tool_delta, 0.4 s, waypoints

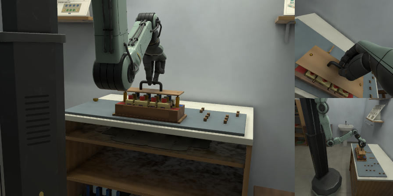R 20 160 1212, -1 100 2, 35 -1 94, 7, tips 19 42 148, 30 68 150, 8 69 150, -13 52 68. Base. Camera 327, 1 19 98, 100 -3 0

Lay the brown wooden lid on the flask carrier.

R500500505500500500493t501514496i499493497m499493497r500500500 B500500501
